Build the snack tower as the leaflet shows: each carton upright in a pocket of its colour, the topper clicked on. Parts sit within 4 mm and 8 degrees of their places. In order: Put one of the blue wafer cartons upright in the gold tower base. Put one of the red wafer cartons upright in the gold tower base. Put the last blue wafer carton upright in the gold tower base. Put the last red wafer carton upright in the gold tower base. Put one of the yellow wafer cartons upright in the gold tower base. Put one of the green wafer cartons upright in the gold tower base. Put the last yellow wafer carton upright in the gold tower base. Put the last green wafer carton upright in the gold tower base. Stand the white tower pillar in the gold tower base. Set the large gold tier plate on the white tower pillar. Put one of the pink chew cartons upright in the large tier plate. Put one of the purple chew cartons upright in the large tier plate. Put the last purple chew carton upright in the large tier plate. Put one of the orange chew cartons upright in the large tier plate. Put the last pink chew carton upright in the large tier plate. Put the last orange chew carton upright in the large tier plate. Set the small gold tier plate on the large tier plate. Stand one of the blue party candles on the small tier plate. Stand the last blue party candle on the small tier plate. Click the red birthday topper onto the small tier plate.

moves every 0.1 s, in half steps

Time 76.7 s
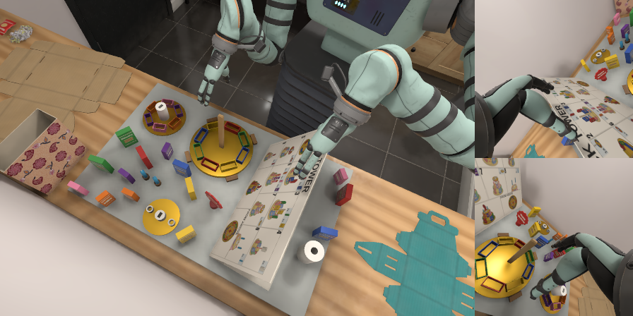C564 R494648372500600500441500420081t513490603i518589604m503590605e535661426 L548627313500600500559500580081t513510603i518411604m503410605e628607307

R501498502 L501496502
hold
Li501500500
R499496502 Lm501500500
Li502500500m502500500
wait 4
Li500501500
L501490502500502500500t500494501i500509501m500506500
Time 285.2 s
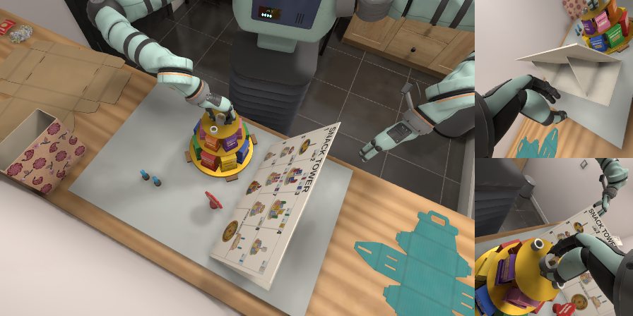C564 R497661357501600498599499489022t513521604i521557605m506556606e421620409 L594650329500600500583500556025t512479604i520442605m505442605e664598393

R499502502
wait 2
Rt501511498i499495499m499494498
Rt499500500i500499500m500499500
R499496502t500499500i500501500m500501500
Rt500499500i500502500m500502500
R499496504t500499500i500502500m500502500
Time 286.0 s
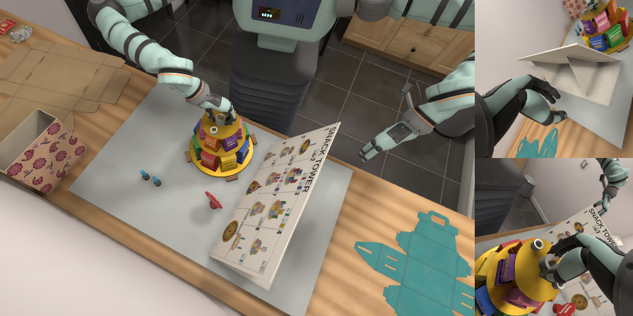C564 R497661357501600498599499489027t513519605i521559605m506558606e421620409 L594650329500600500583500556025t512479604i520442605m505442605e664598393

R499492504t500498500i500503500m500503500
R499488502t500494500i500507500m500508500
R498482499i499505500m500507499
R491472485500508500500m500504499
R480468464500516500500t500499500
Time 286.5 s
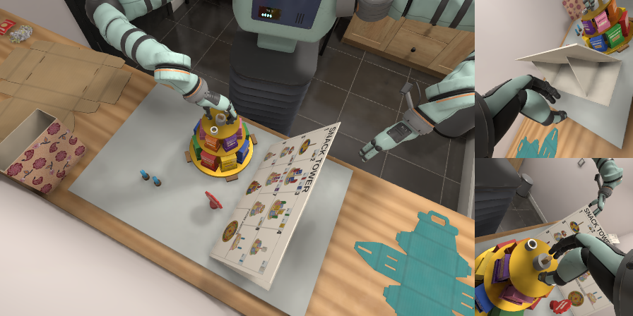C564 R496657354501600498599499485039t513513605i520565605m506565605e421618408 L594650329500600500583500556025t512479604i520442605m505442605e664598393

R468490442500526500500
R458518425500532500500
R446532422500536500500
R439534426499540502500
R432536435499540502500
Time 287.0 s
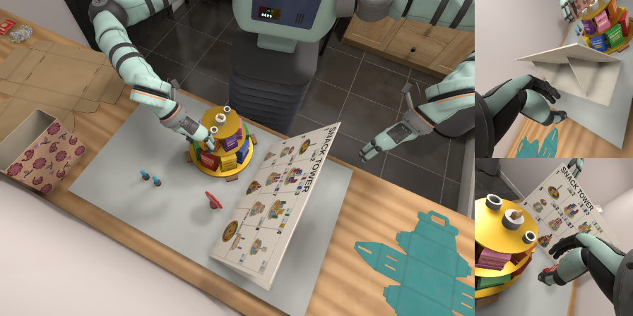C564 R482663334500600499589500455039t513513605i520565605m506565605e423620406 L594650329500600500583500556025t512479604i520442605m505442605e664598393

R427536446500540500500
R418536458500540500500e493506511
R409536468498540501500
R406536480498538501500
R408536488500536500500
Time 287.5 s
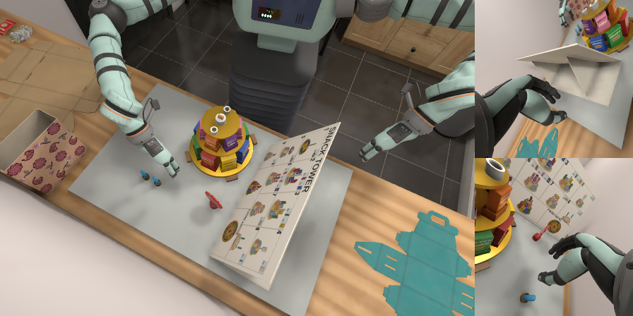C564 R459673324500600500567499426039t513513605i520565605m506565605e421622409 L594650329500600500583500556025t512479604i520442605m505442605e665598393

R421542494500530500500
R439550496499522502500
R463548501499514502500
R485540502
R498524501
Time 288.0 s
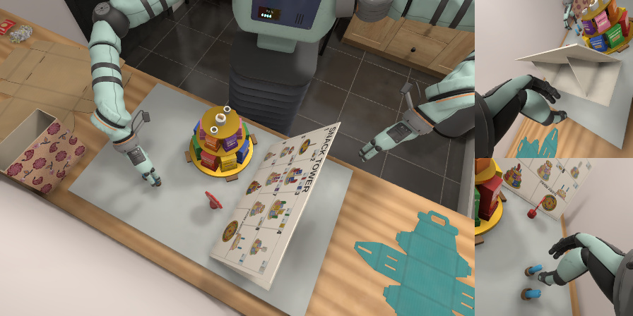C564 R447686323500600500556500417039t513513605i520565605m506565605e421628412 L594650329500600500583500556025t512479604i520442605m505442605e664598393

R499510502
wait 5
R501496502
hold
hold
R501508502500502500500t500504500i500497500m500497500
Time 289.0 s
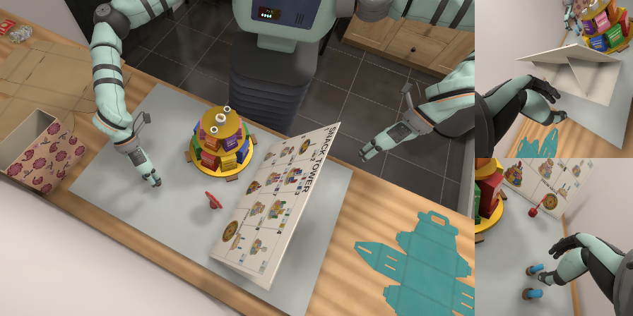C564 R447687323500600500556500417039t513513605i520565605m506565605e421629412 L594650329500600500583500556025t512479604i520442605m505442605e664598393

R502520501t500506500i500495500m500495500
R500528500i500495500m500495500
R499532502t499505500i500495500m500495500
R499528504t499505500i500495500m500495500
R501520502t500505500i500494500m500495500
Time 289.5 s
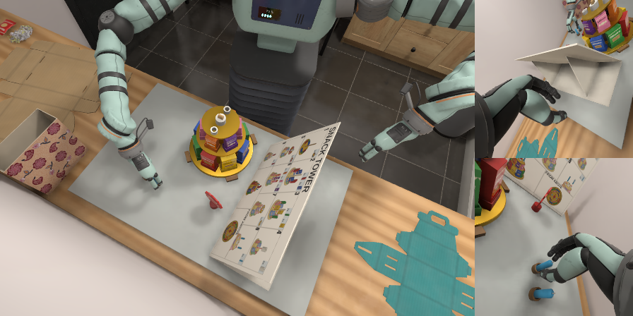C564 R447694323500600500555500416025t513521605i520558605m506558605e422633412 L594650329500600500583500556025t512479604i520442605m505442605e664598393

R501508502t500505500i500494500m500495500
Rt500505500i500494500m500495500
Rt500505500i500494500m500495500
R499498502t500506500i500494500m500495500
Rt500506500i500494500m500495500
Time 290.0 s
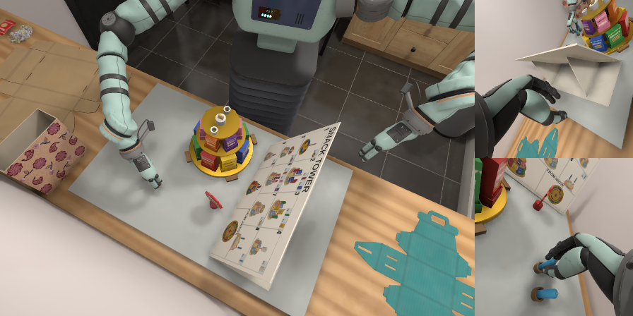C564 R447696323500600500555500416009t513528605i520549606m506550605e423634411 L594650329500600500583500556025t512479604i520442605m505442605e664598393

Rt500506500i500494500m500495500
Rt500503499i499498499m500499500
Rt501507497i499497498m500498498
R499496502t501508497i499497498
R499488502m499497498
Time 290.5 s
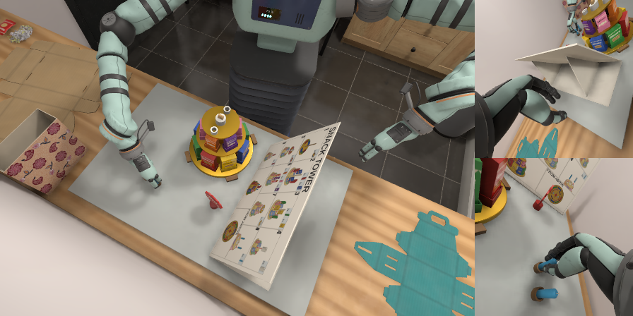C564 R447696323500600500555500416005t513530605i520547606m506549605e423634411 L594650329500600500583500556025t512479604i520442605m505442605e664598393

R503474503
R510450509
R523430514
R545422526
R565422538e482448514
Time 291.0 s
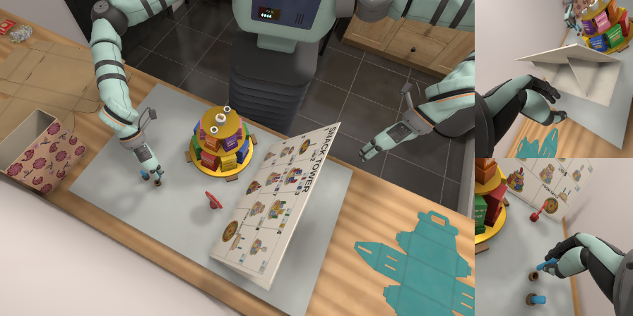C564 R453682326500600500555500416005t513530605i521547606m505549605e419626414 L594650329500600500583500556025t512479604i520442605m505442605e665598393

R575422544
R581422546499500498500
R581424546
R579422545
R579424545500498500500
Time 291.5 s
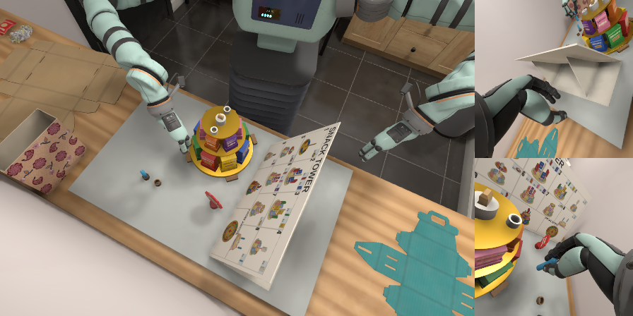C564 R474662338500600498554499416005t513530605i521547606m505549605e416613416 L594650329500600500583500556025t512479604i520442605m505442605e664598393

R577426545
R570432541
R561444537
R543472526
R525498515
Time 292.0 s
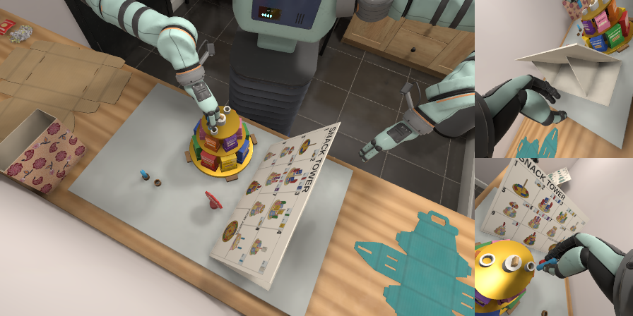C564 R491647348499600498555499417005t513531605i521547606m505549605e419605412 L594650329500600500583500556025t512479604i520442605m505442605e664598393

R511506507498500499500
R503506505
R499502504501500498500
hold
hold
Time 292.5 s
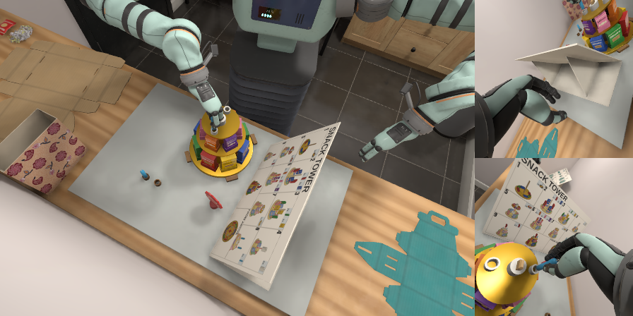C564 R493649348500600498555498416005t513531605i521547606m505549605e419606412 L594650329500600500583500556025t512479604i520442605m505442605e664598393

hold
hold
Rt500506498i499496498
hold
hold
hold
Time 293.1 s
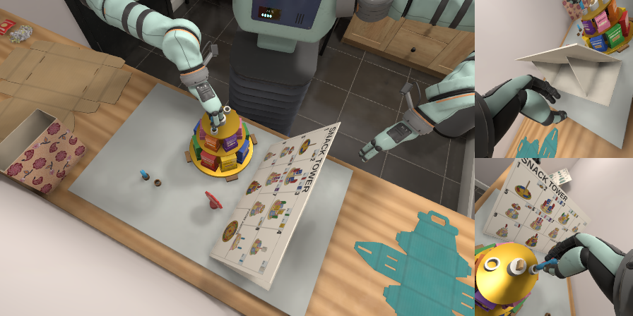C564 R493649348500600498555498416004t512530604i520546605m505549605e419606412 L594650329500600500583500556025t512479604i520442605m505442605e664598393

R499500504502500501500
R499500504504500499500
R499500504
R499502504
R499506502
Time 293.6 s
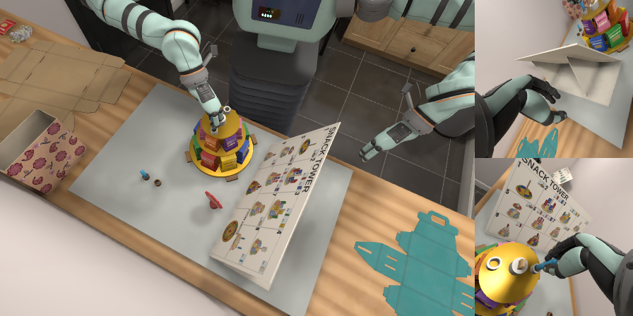C564 R493650349501600500555500416004t512530604i520546605m505549605e419606412 L594650329500600500583500556025t512479604i520442605m505442605e664598393

R499510502
R499512502
R499510502
R499510502
R499512504
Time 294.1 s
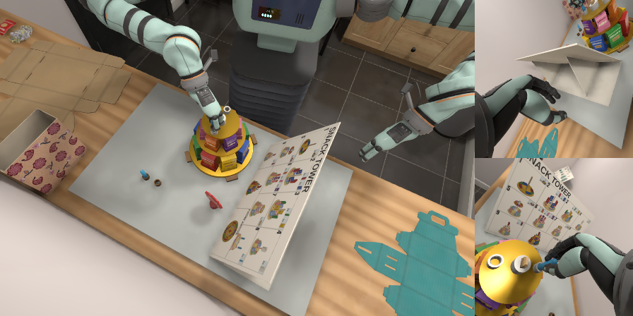C564 R493653349501600500555500416004t512530604i520546605m505549605e419608411 L594650329500600500583500556025t512479604i520442605m505442605e664598393

R499508504
hold
hold
hold
R499496502t500503499i499498499m500499499
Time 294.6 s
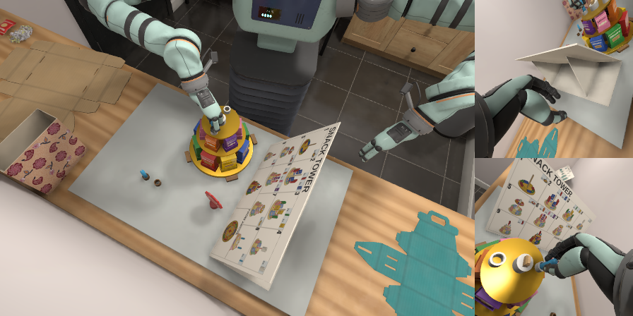C564 R493654349501600500555500416004t512530604i520546605m505549605e419609411 L594650329500600500583500556025t512479604i520442605m505442605e664598393

R499494502t500501500i500499500m500499500
Rt500499500i500501500m500501500
Rt500498500i500502500m500502500
R499496502t500498500i500503500m500503500
R499492502t500497500i500503500m500503500
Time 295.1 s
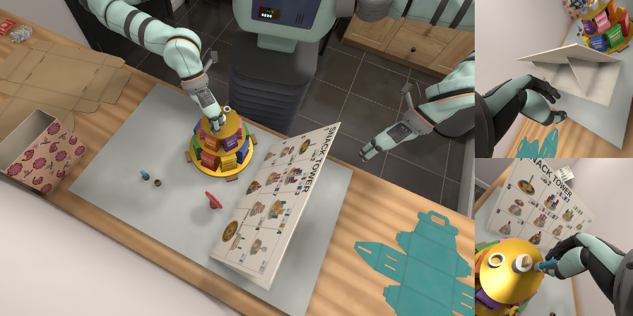C564 R493654349501600500555500416009t512528605i520548605m505551605e419609411 L594650329500600500583500556025t512479604i520442605m505442605e664598393

R499488502t500492500i500509500m500508500
R497484503t501491500i500511500m500509500
R488470499
R475460493500496500500
R451490483500490500500
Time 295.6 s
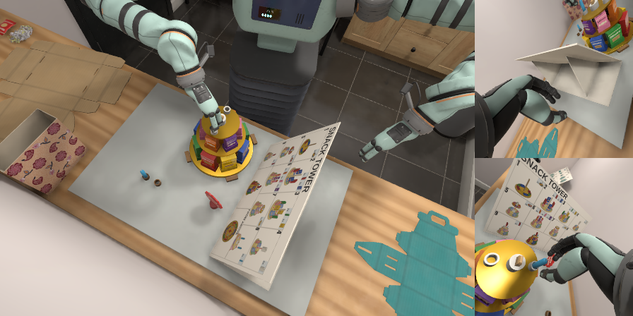C564 R490648348501600500556500417028t513519605i521560605m505560605e418606413 L594650329500600500583500556025t512479604i520442605m505442605e664598393

R427530477500486500500t500499500
R416548474500486500500
R414552471500486500500
R416554472499486502500
R418554472499484502500
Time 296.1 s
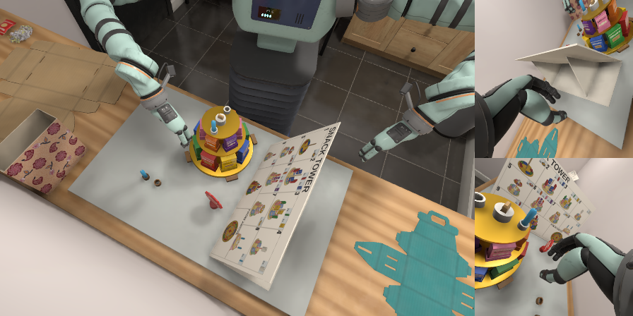C564 R470659341501600501566500424030t513518605i521560605m505561605e415613419 L594650329500600500583500556025t512479604i520442605m505442605e664598393

R420552473498484501500
R418554472498486501500
R418554472499486502500
R422552475499486502500
R429546477499488502500
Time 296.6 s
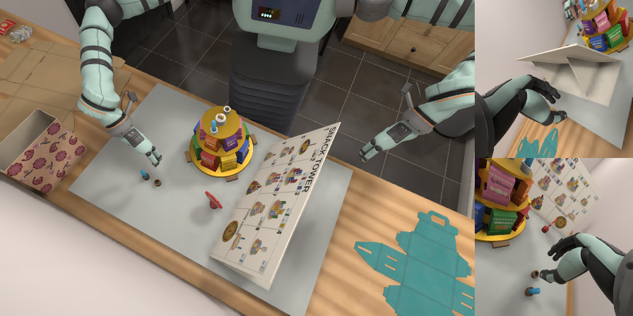C564 R448674332501600501576500435030t513518605i521560605m505561605e417624416 L594650329500600500583500556025t512479604i520442605m505442605e664598393

R441544480499490504500
R464538488499492504500
R485530496
R496518499
R501506502
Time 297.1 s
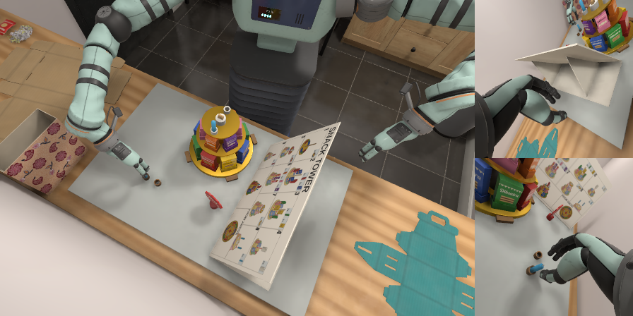C564 R437686328500600501580500440030t513518605i521560605m505561605e422630412 L594650329500600500583500556025t512479604i520442605m505442605e665598393

R501500502
hold
hold
hold
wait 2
R501494502
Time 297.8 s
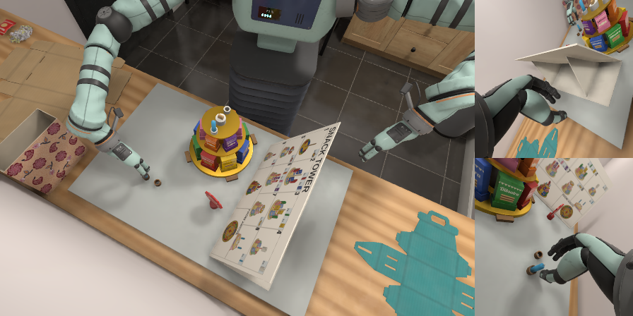C564 R437687328499600501580501440030t513518605i521560605m505561605e422631412 L594650329500600500583500556025t512479604i520442605m505442605e664598393

hold
hold
hold
R502510501499498498500t500506500i499496500m501496500
R502522501
R502530501i500496500m500496500
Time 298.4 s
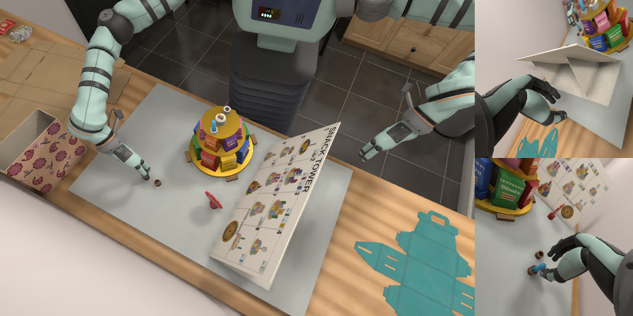C564 R437688328500600500580500440025t513521605i520558605m505559605e423632411 L594650329500600500583500556025t512479604i520442605m505442605e664598393

R501532502t500505500i500496500m500495500
R499528502t500504500i500496500
R499520502t500505500i500496500m500495500
R501510502t500505500i500496500m500495500
Rt500505500i500496500m500495500
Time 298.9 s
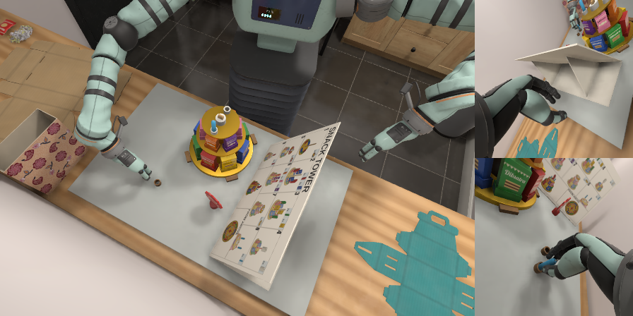C564 R437696328501600500580500441010t513529605i520552605m505551605e425636410 L594650329500600500583500556025t512479604i520442605m505442605e664598393

Rt500505500i500496500m500495500
Rt499500500i500495500m500499500
Rt500503499i500499500
Rt500508497i499499499m500497498
hold
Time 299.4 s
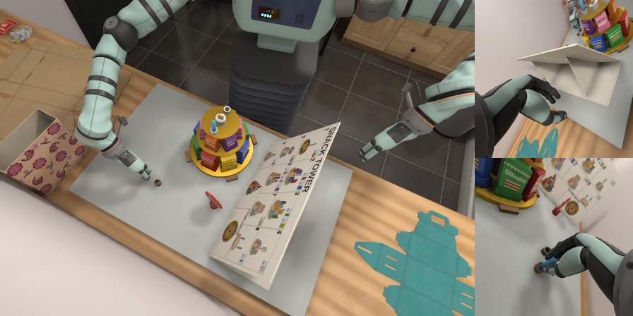C564 R437696328500600500580500441006t513530605i520549606m506549605e425636410 L594650329500600500583500556025t512479604i520442605m505442605e664598393

Rt501506498m500497499
Ri500497499
hold
Rt500505499
hold
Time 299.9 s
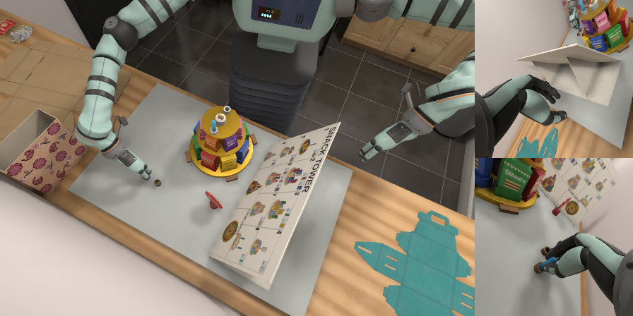C564 R437696328500600500580500441005t513531604i520550605m506549605e425636410 L594650329500600500583500556025t512479604i520442605m505442605e664598393

hold
R499488502t500506498
R501474502e494482500
R507450506498498499500
R515428512m499496498
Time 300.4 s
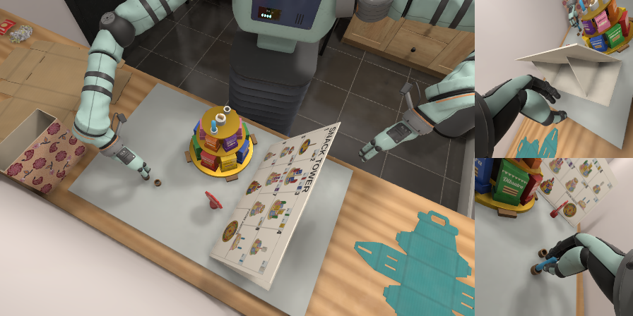C564 R438691328500600500581499441005t513531605i520550605m506549605e422633411 L594650329500600500583500556025t512479604i520442605m505442605e664598393

R537418526500494500500t501507498i499497499
R558418538501490498500
R572426548501488496500m500497499
R579434552501486496500i499496499
R583440553501486498500
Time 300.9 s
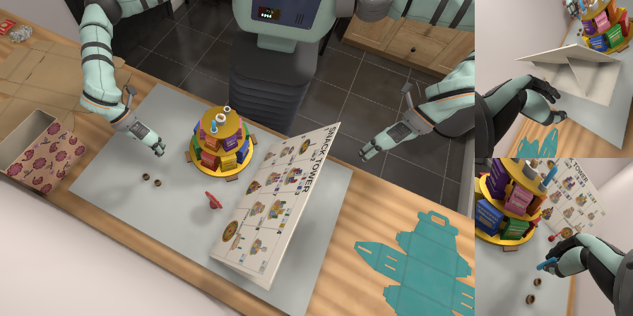C564 R454671338501600499586498448005t513532605i520550605m505548605e416622419 L594650329500600500583500556025t512479604i520442605m505442605e665598393

R585442553501484496500
R585442553501484496500e494466507
R585442553501486496500
R587440554501486496500
R585440553501484496500
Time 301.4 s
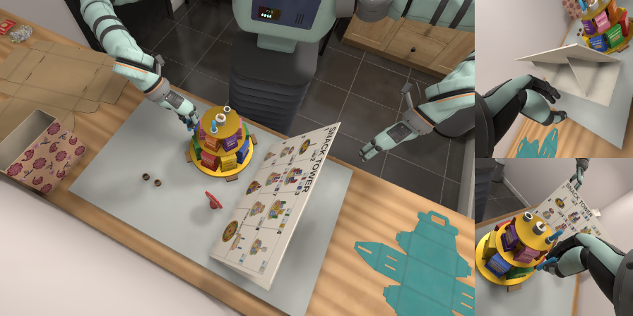C564 R477655353503600499592497460005t513532605i520550605m505548605e414613421 L594650329500600500583500556025t512479604i520442605m505442605e664598393

R583442553501484496500
R583446553501486496500
R578462549501488496500
R567482542501488496500
R542508528
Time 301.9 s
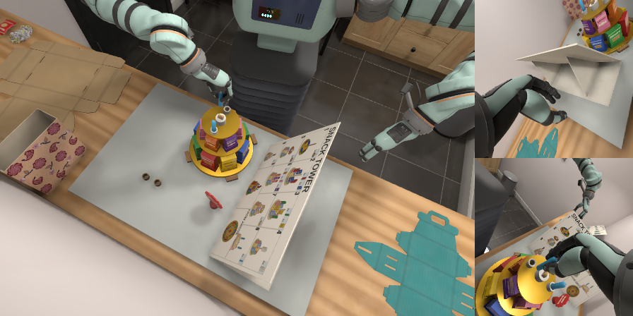C564 R498645366505600500596495472005t513532605i520550605m505548605e417609416 L594650329500600500583500556025t512479604i520442605m505442605e664598393

R517524513501496498500
R505522505
R499510502
R499502502
hold
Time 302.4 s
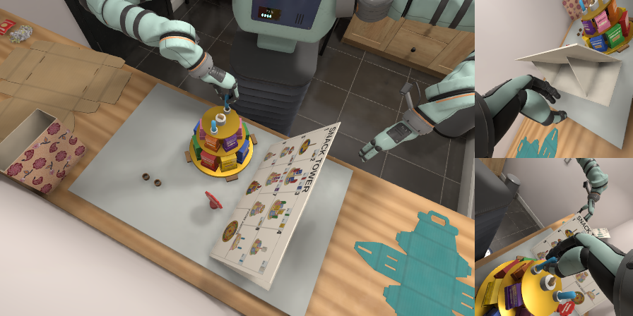C564 R500649367506600501596494474005t513532605i520550605m505548605e417612415 L594650329500600500583500556025t512479604i520442605m505442605e664598393

hold
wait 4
R498498501
Rt500506498
hold
hold
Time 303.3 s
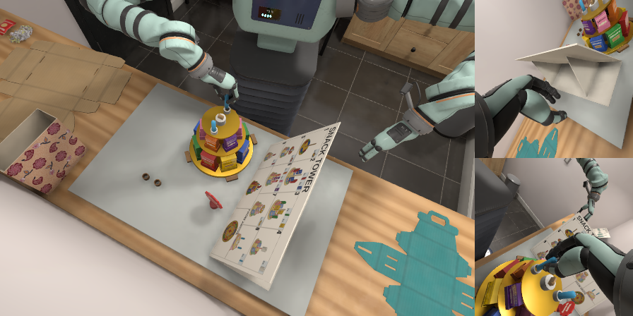C564 R500649367506600501596494474005t513531605i520549605m505548605e417612415 L594650329500600500583500556025t512479604i520442605m505442605e664598393

R499496502502500501500
R500496500
R500498500502502501500
R499500502
R499506502
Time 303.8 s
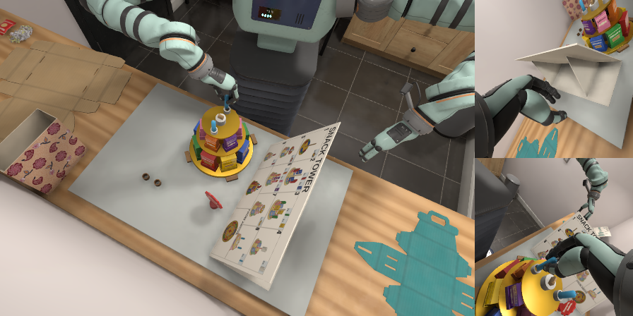C564 R500650367506600502596495473005t513531605i520549605m505548605e417612414 L594650329500600500583500556025t512479604i520442605m505442605e664598393

R499510502
R499512504
R499510502
R501510502
R501512502
